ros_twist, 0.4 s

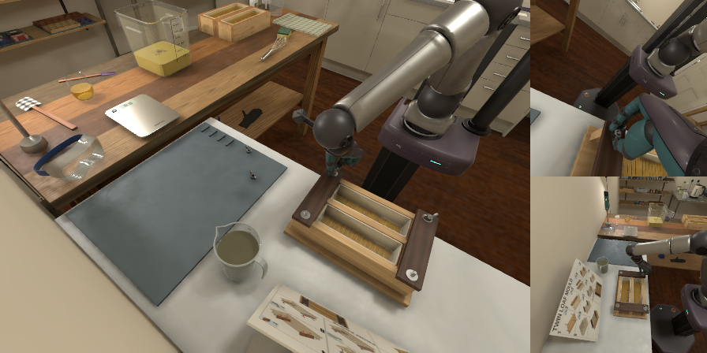R 427 -154 112, -1 0 -100, -99 15 0, 9, tips 7 29 123, 23 48 124, 8 58 127, -10 42 57, -22 41 51. Base. Camera 946 -46 625, -55 -35 -76, -59 81 5

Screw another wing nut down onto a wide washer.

twist: {linear: {x: 0.001, y: 0.001, z: 0.000}, angular: {x: -0.01, y: 0.01, z: 0.41}}
gripper: {position: 0.030}
thumb: {thumb_x: 0.003, thumb_y: -0.024, thumb_z: 0.004}
index: {index_x: 0.002, index_y: 0.031, index_z: 0.002}
middle: {middle_x: 0.001, middle_y: 0.035, middle_z: 0.001}
ring: {ring_x: 0.000, ring_y: -0.003, ring_z: 0.014}
little: {little_x: -0.001, little_y: 0.000, little_z: 0.010}
cmd_vel: {linear: {x: 0.000, y: 0.000}, angular: {z: 0.002}}
